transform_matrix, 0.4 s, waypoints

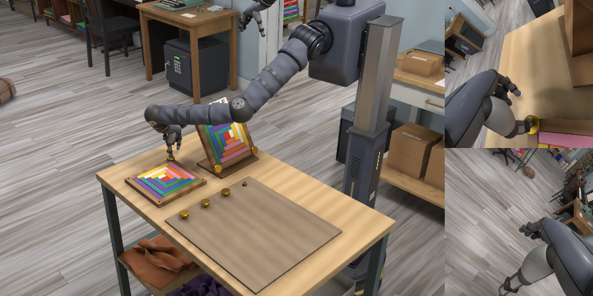R 435 50 391, 0 0 -100, 100 0 0, 96, tips 15 -12 123, 21 106 124, 4 106 125, -13 107 122, -28 104 102. L 429 547 41, -1 3 -100, -31 95 3, 30, tips 15 -16 124, 15 -78 126, 6 -43 74, -10 -40 66, -21 -39 59. Base. Camera -774 1639 992, 57 -65 -51, -76 -65 -2
right matrix: 0.000 1.000 0.002 0.435 1.000 0.000 0.003 0.050 0.003 0.002 -1.000 0.391; gripper: 0.096; thumb: 0.015 -0.012 0.123; index: 0.021 0.106 0.124; middle: 0.004 0.106 0.125; ring: -0.013 0.107 0.122; little: -0.028 0.104 0.102
left matrix: -0.949 -0.315 -0.007 0.429 -0.315 0.948 0.034 0.547 -0.004 0.034 -0.999 0.041; gripper: 0.030; thumb: 0.015 -0.016 0.124; index: 0.015 -0.078 0.126; middle: 0.006 -0.043 0.074; ring: -0.010 -0.040 0.066; little: -0.021 -0.039 0.059
base: 0.000 0.000 0.000

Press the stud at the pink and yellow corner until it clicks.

right matrix: 0.000 1.000 0.000 0.437 1.000 0.000 0.000 0.053 0.000 0.000 -1.000 0.390
left matrix: -0.950 -0.313 0.001 0.416 -0.313 0.950 -0.002 0.562 0.000 -0.002 -1.000 0.071; gripper: 0.028; thumb: 0.013 -0.017 0.125
base: 0.000 0.000 -0.001
